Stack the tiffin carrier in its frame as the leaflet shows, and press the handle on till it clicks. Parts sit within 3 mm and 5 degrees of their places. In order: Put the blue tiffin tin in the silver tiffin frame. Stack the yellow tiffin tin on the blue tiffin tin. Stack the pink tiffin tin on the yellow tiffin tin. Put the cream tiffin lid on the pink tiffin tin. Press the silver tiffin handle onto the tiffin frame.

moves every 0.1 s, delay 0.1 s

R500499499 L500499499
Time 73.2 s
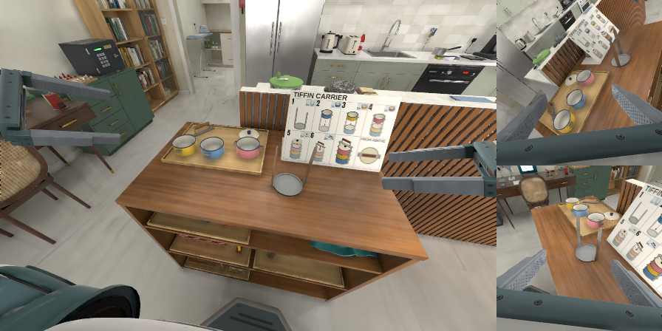C544 R577571316431554548564516575128e648606247 L418549340569544557544537418128e341592269

B497498495
B490493481
B479486463
B470481447
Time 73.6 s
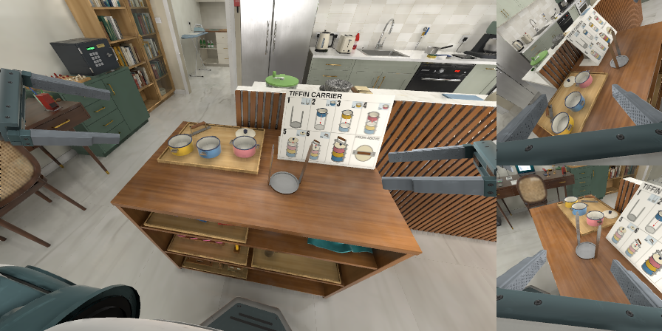C545 R577571316431555548564516575128e648606249 L418550339570544557544536418128e341592266

R504499494 B464478437
B462477434
B465478438
B471482448
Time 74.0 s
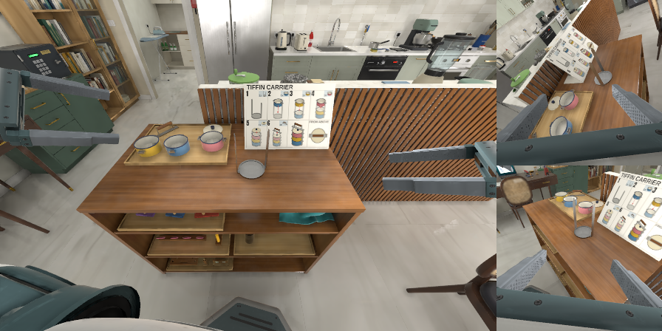C544 R577571316431554548564516575128e645606253 L418549339569544557544537418128e338592268

B480488463
B490494482
L497501501
hold
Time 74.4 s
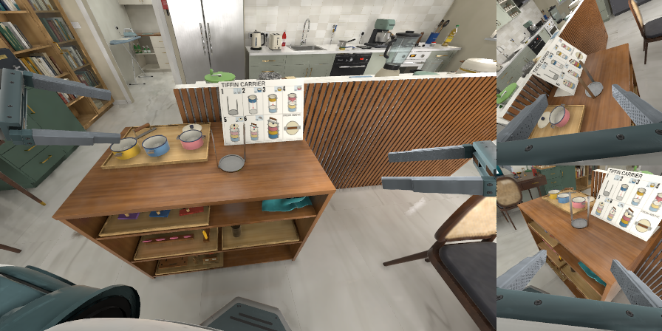C544 R577571317431554548564516575128e647607248 L418549340569544557544537418128e340591270

hold
hold
hold
hold
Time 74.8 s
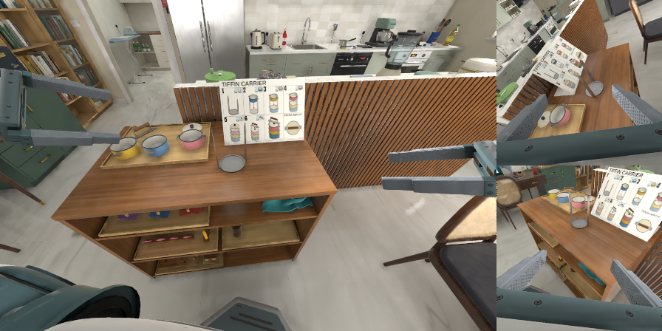C544 R577571316431554548564516575128e648606247 L418549339569544557544537418128e341592269

hold
hold
L498503504499496499500
L497508510499492498500
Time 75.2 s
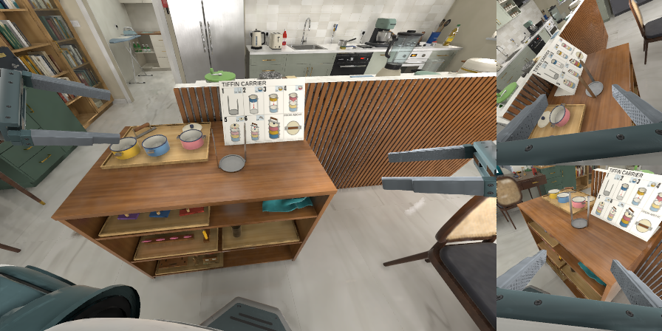C544 R577571316431554548564516575128e648606247 L418549340569544557544537418128e341592269

L494515518497487497500
L492520524496483497500
L490524530495479496500
L489526532495477496500
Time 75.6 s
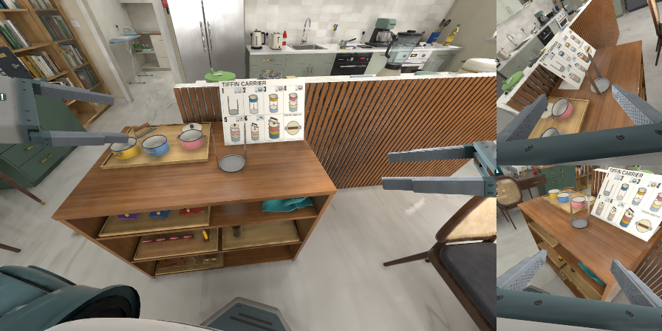C544 R577571316431554548564516575128e648606247 L416554346562544564556533424128e342594267

L488528534495476495500
L488529534496475495500
L487529534496475495500
L487529534495475495500
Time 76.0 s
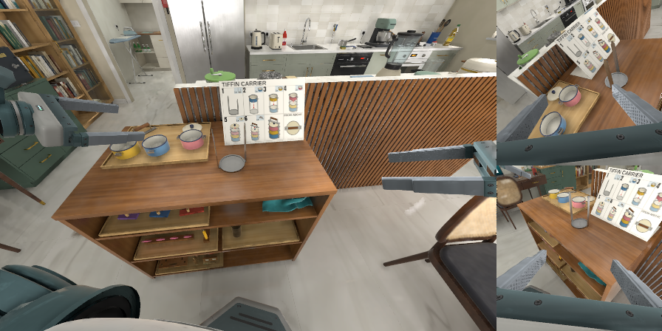C544 R577571316431554548564516575128e648606247 L413563357546545576575525439128e342596265

L487529533495475495500
L487529533495475495500
L487530532495475495500e494476510
L486529532495475495500
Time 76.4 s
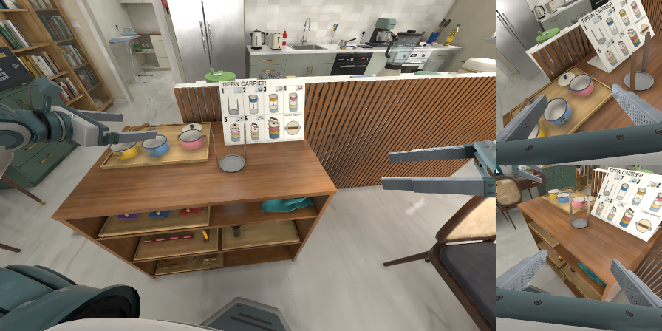C544 R577571316431554548564516575128e648606247 L409573367528548583590518460128e341594266

L486530532495475495500
L487529532495475495500
L488526528496477496500
L489522524496480497500
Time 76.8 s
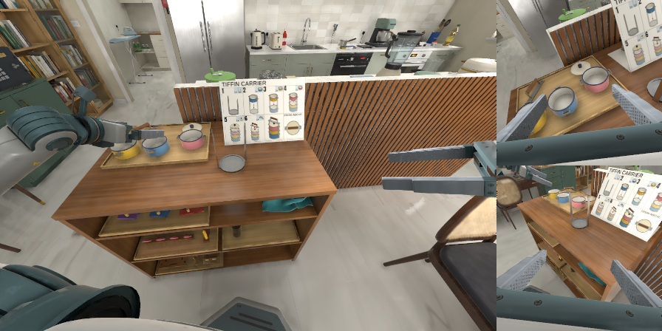C544 R577571316431554548564516575128e648606247 L405582378508552585598511484128e339584271

L490519519497483497500
L488518518497483497500e503391522
L489519518497483497500e513387529
L490521520496483497500e525394539
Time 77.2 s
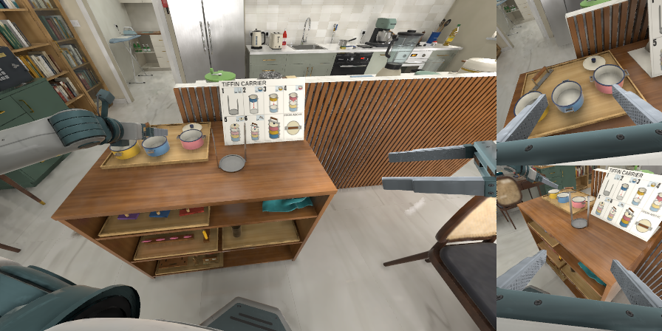C544 R577571316431554548564516575128e648606247 L401589385493555583600507504128e338559277

L492524523495482496500e535414549
L491528525495479495500e541435555
L490531524495477495500
L489534522495476495500
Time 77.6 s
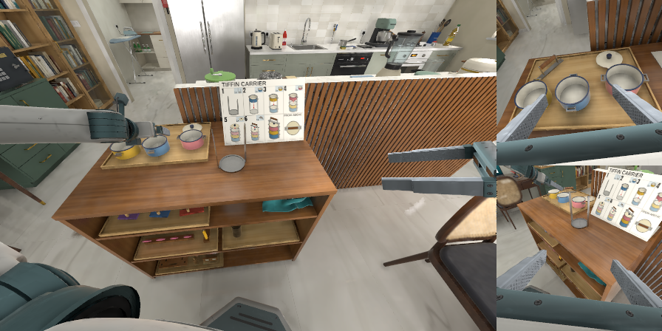C544 R577571316431554548564516575128e647606247 L398597392479560577597504524128e346530290

L489533518495477495500
L490532514495479495500
L491526509496483496500
L494520506497487497500
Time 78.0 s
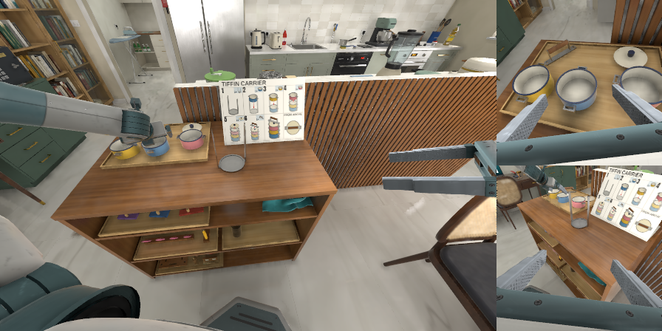C544 R577570316431554548564516575128e648606247 L394607398464565567588501547128e358522306

L496512503
hold
hold
hold
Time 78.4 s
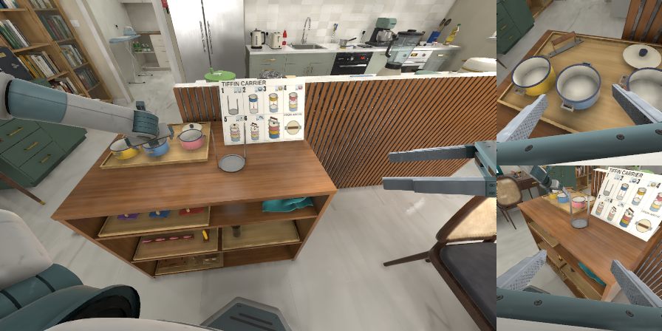C544 R577570316431554548564516575128e648606246 L393612399460567562584500555128e363522312

hold
hold
hold
L499498498
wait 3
L500499499
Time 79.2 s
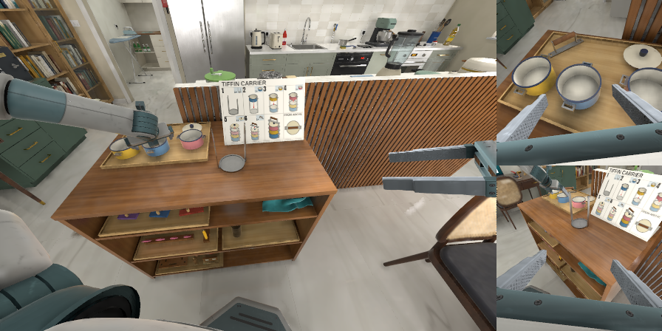C544 R577570316431554548564516575128e648606247 L393611399460567562584500555128e363522312

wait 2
L496505505500499500500
L493511511
L489517517
L487521520
L486522521501500500500
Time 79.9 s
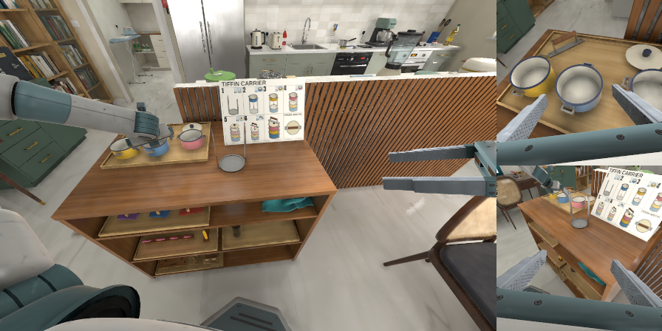C544 R577570316431554548564516575128e648606247 L391614402459567562583500555128e364524314

L486521520
L488518517
L490515514
L494510509
